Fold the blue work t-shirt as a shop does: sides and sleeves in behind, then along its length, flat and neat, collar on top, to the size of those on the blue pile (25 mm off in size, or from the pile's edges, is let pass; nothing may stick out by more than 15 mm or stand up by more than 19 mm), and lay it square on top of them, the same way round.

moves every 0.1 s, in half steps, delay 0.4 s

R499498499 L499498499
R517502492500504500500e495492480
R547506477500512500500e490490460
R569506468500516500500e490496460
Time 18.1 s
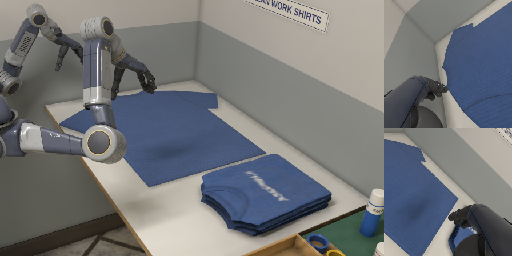C529 R464644563500600500576500566096t515488623i521606624m504606625r487607622l472604602e456650495 L393670672500600500425500434096t515512623i521394624m504394625r487393622l472396602e333684655

R573506467501518499500e490494466
R572508468501518499500
R572508468500516500500 L497500500
R572508468500516500500
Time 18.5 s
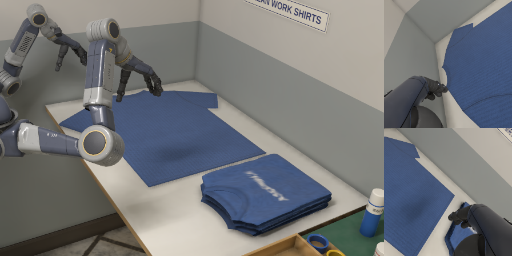C529 R471645560500600500579500561096t515488623i521606624m504606625r487607622l472604602e455649490 L393670672500600500425500434096t515512623i521394624m504394625r487393622l472396602e333684655

R573508470500518497500
R572508468500518497500e497494494
R572506468500518500500
R572506468500518500500
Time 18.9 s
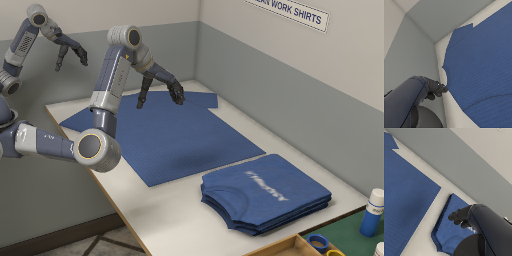C529 R488647554499600500586501551096t515488623i521606624m504606625r487607622l472604602e454649485 L393670672500600500425500434096t515512623i521394624m504394625r487393622l472396602e333684655

R570506470500516497500
R570506470500516497500
R570506470500518497500e508500523
R570508470499518499500e512502536
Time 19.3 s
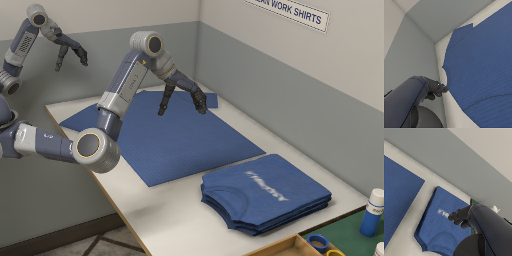C529 R504649547499600500592501538096t515488623i521606624m504606625r487607622l472604602e453648484 L393670672500600500425500434096t515512623i521394624m504394625r487393622l472396602e333684655

R572508471500518500500e509498538
R552504479501512499500e505494526
R520500489500506497500e502498511
hold
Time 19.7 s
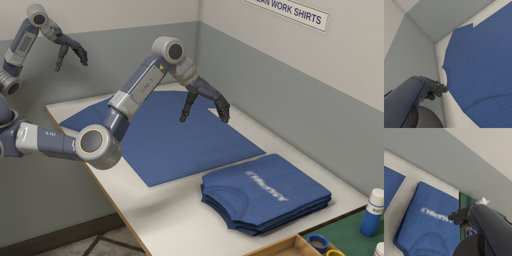C529 R520651540500600500597500526096t515488623i521606624m504606625r487607622l472604602e454648487 L393670672500600500425500434096t515512623i521394624m504394625r487393622l472396602e333684655

hold
hold
hold
hold
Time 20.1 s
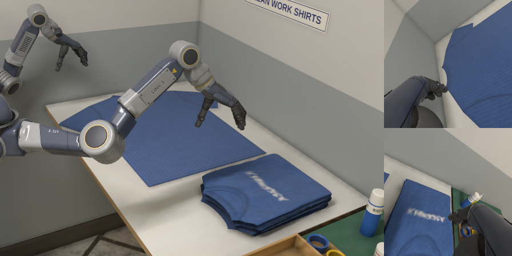C529 R530652537500600500598500519096t515488623i521606624m504606625r487607622l472604602e455647492 L393670672500600500425500434096t515512623i521394624m504394625r487393622l472396602e333684655

R496498501
hold
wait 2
Re503506509
Re508518523
